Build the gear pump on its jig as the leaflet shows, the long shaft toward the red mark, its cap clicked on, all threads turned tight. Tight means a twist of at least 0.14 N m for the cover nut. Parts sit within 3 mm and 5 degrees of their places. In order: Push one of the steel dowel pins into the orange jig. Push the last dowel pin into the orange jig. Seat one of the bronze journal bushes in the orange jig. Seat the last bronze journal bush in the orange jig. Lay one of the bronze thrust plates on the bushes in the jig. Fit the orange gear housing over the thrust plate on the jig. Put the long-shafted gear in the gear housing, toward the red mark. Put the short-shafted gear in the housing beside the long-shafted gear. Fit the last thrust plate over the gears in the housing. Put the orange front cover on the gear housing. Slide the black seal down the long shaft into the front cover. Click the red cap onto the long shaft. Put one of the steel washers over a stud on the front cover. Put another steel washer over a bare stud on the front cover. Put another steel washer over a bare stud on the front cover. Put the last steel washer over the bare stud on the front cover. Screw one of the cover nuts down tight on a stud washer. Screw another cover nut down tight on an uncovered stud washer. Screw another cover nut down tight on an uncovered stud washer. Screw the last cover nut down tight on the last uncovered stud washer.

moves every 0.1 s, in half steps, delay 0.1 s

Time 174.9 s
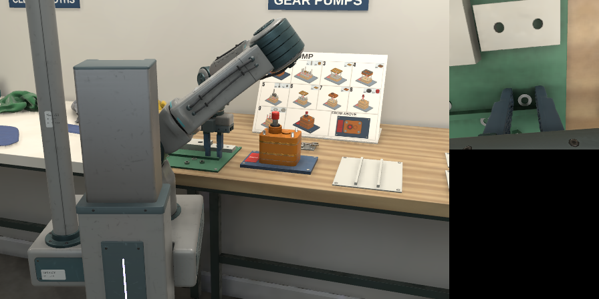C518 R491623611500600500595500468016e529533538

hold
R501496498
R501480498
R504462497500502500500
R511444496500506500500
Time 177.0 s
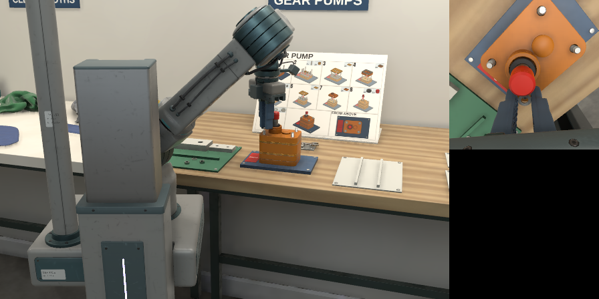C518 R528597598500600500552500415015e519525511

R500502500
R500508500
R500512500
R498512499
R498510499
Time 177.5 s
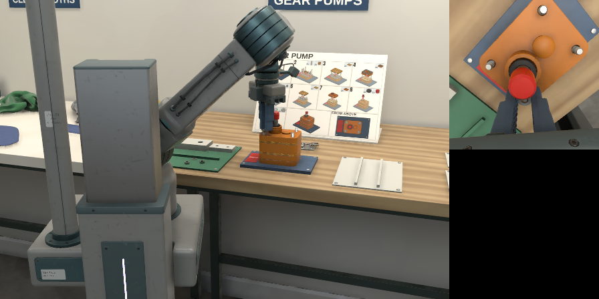C518 R528599598500600500552500415015e519526512

R500510500
R500512500
R500512500
R500508500
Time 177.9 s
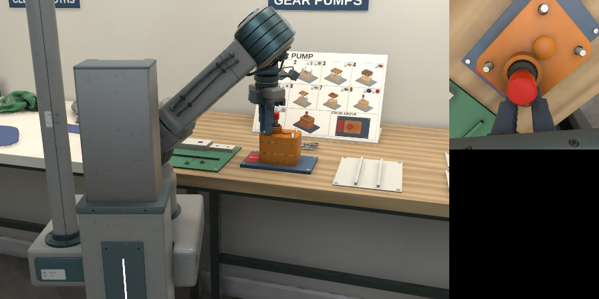C518 R528601598500600500552500415014e520526512

hold
hold
R500502500500500500511
hold
hold
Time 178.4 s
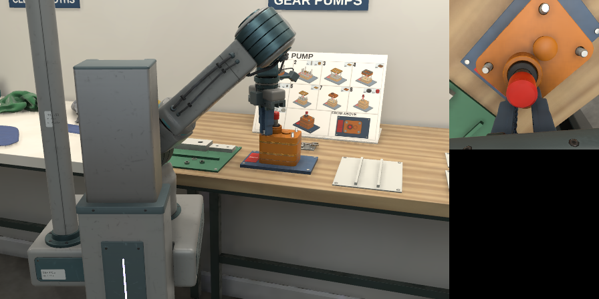C518 R528602598500600500552500415016e520526512

hold
R500496500
R500482500
R495468502
R479466508500494500500
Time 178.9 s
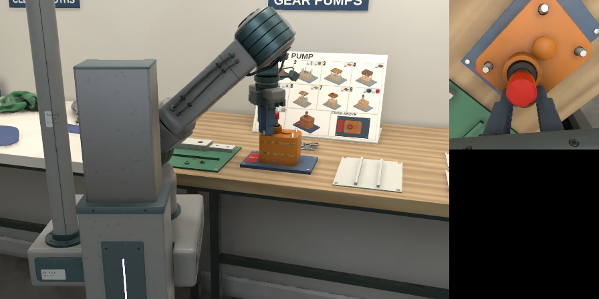C518 R528600598500600500552500415025e520526512

R457472515500486500500e496492509
R434478524500478500500e498494519
R414484533500474500500e497490530
R395490541499468502500e498486543
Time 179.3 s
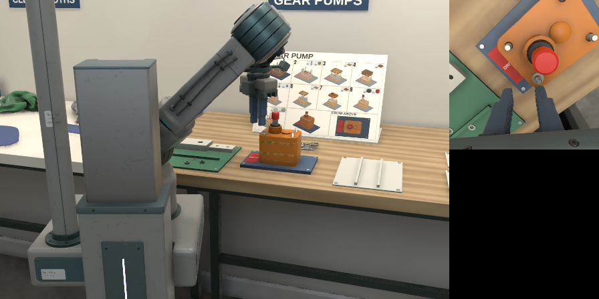C518 R520594601500600500559500420025e518524513

R384498545499464502500e501486555
R379508545500462500500e500488566
R378520544500462500500e500490575
R382534544502462501500e498492585
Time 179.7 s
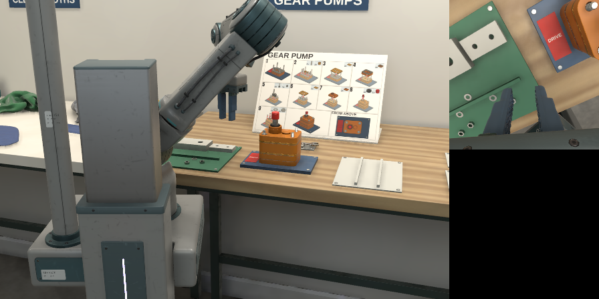C518 R498594609500600500577499436025e517521524

R390548541501464503500e497496591
R407566534499470502500e499502592
R426576527500476500500e499510588
R451578519502484501500
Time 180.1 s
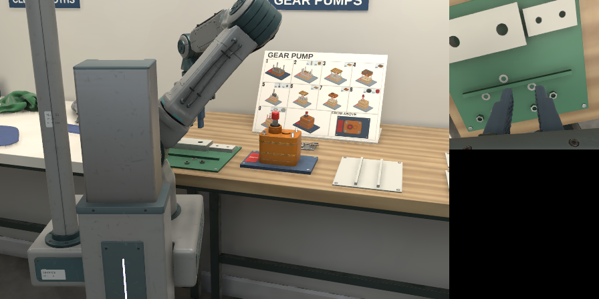C518 R475603616500600499590500457025e516520542

R473570511
R489552504
R495534502500498500500
R500516500
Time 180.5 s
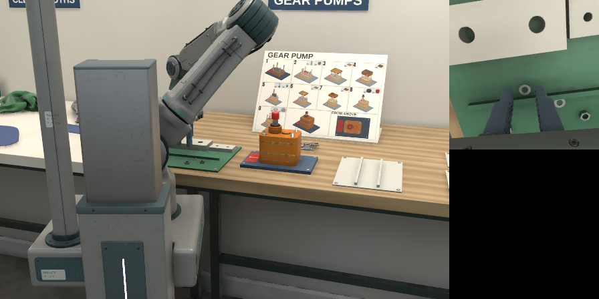C518 R468617619500600500593500463025e516522554

hold
hold
hold
hold
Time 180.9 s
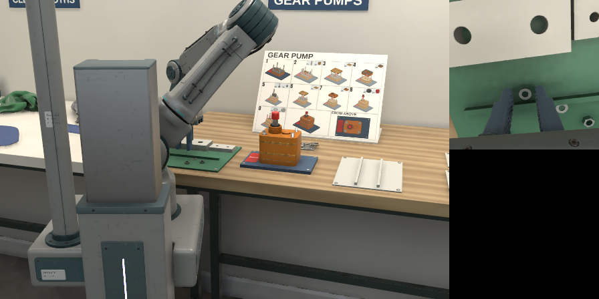C518 R468619619500600500593500464025e516523555

R500502500
R500506500
R501510498
R501510498
R501510498
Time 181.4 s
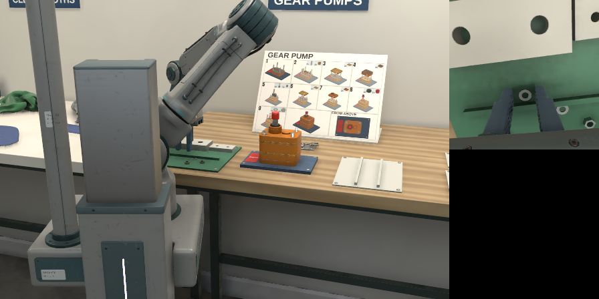C518 R468620619500600500593500464025e516523556

R500510500
R500510500
R500508500
R500508500
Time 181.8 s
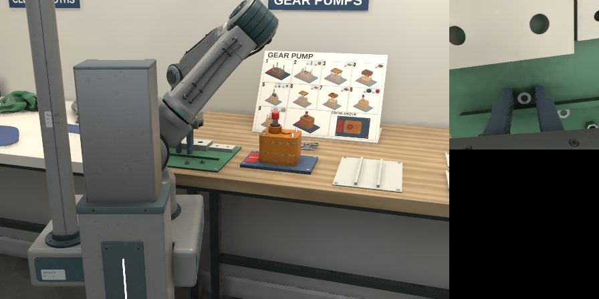C518 R468622619500600500593500464025e516523557

R500506500
R500506500
R500500500
hold
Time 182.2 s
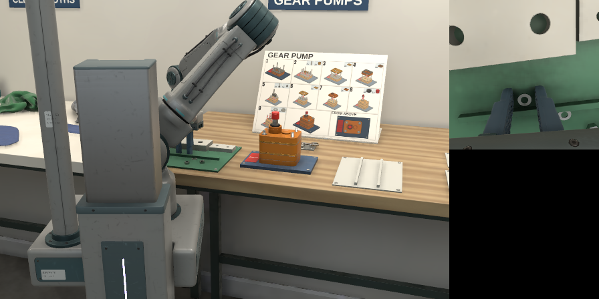C518 R468623619500600500593500464025e516523557

hold
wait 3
R500500500500500500475
hold
hold
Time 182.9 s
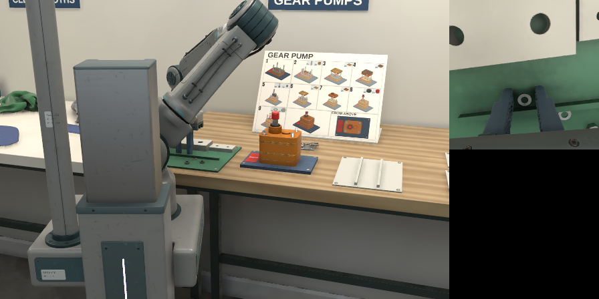C518 R468623619500600500593500464023e516523557

hold
R502490501
R503474499
R511454494
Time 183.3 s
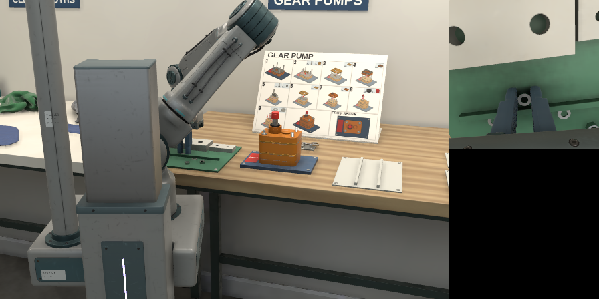C518 R468622619500600500593500464015e516523557

R525438490
R545428484500502500500e509494429
R566420476e516502415
R583420468e518508409
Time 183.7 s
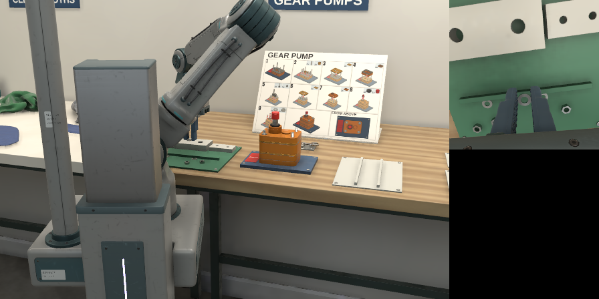C518 R475609616500600500593500464015e516521547

R594424464e516512410
R601434463498502499500e513516416
R606440461e511520424
R611446461500502500500e511522430
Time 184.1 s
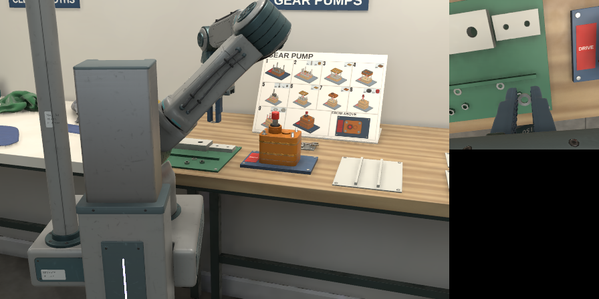C518 R494594610500600500593500463015e520523528

R612452460500502500500e509522438
R614460459e508522446
R616468459498502499500e508524455
R617480458e511526463
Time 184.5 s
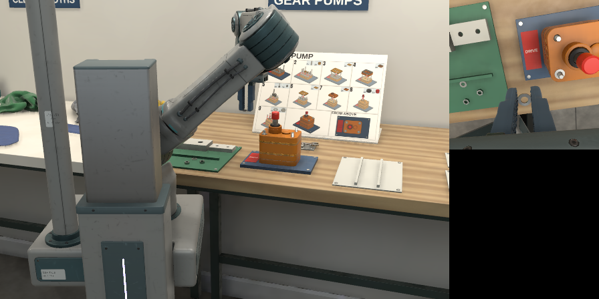C518 R517585602499600500592501462015e522528515

R616492459e513528468
R604508462501502498500e516530475
R585528469e516530481
R559544479e516528485
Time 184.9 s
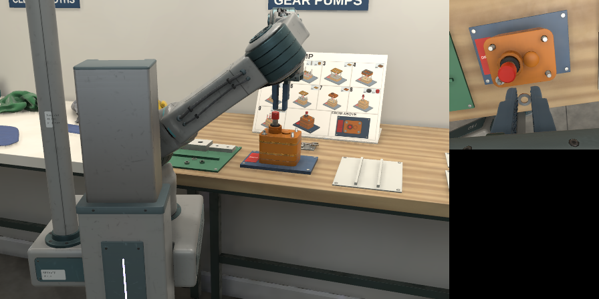C518 R539584595499600500592501460015e525534508

R535556487e518528491
R516554494e516524494
R505546498
R500528500
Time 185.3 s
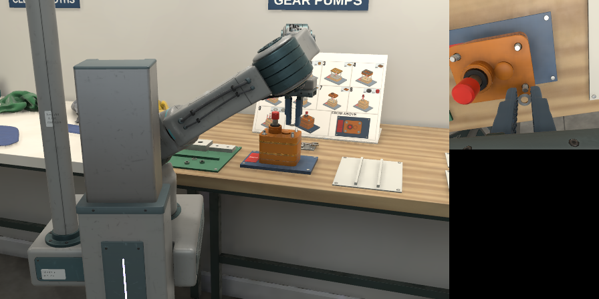C518 R546595592500600500592500460015e528539506

hold
hold
R500500500
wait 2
R500504500
R500508500
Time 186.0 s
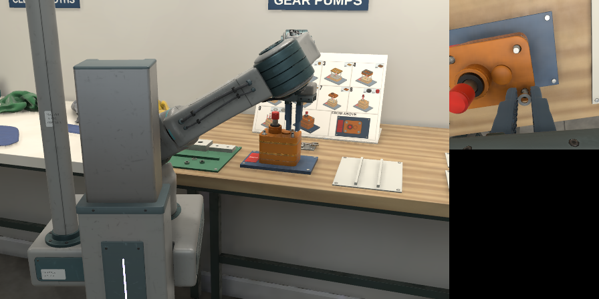C518 R546597592500600500592500460015e529541505

R501512498
R501512498
R500512500
R500512500
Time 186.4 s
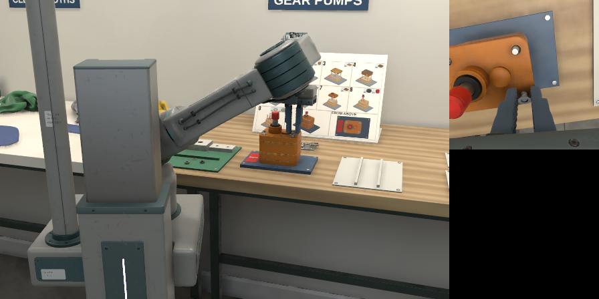C518 R546599592500600501592500461014e529541505

R500500500
hold
hold
hold
hold
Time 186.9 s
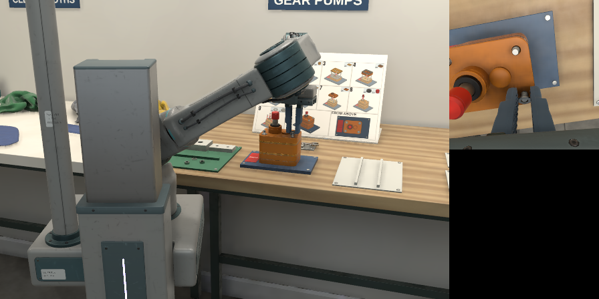C518 R546599592500600500592500460014e529541505

hold
hold
R500496500
R500492500
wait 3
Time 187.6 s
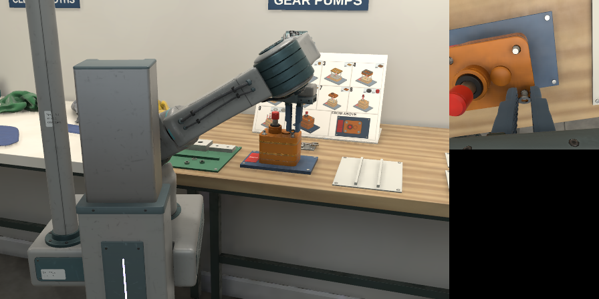C518 R546598592500600500592500460014e529541505

hold
R500504500
R501508498
R500512500
R500512500
R500514500
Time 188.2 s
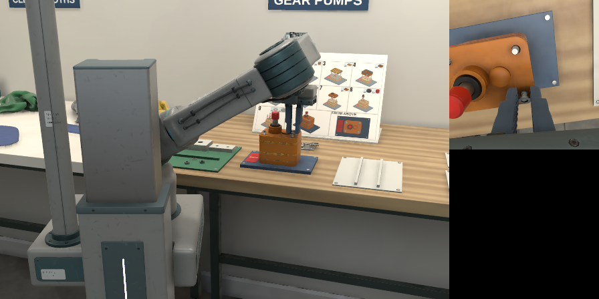C518 R546599592500600501592500460014e529541505

R500500500
hold
hold
R500500500
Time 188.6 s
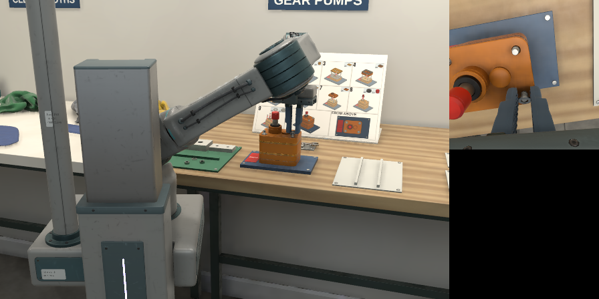C518 R546599592500600500592500460014e529541505

hold
hold
R500496500
R500492500
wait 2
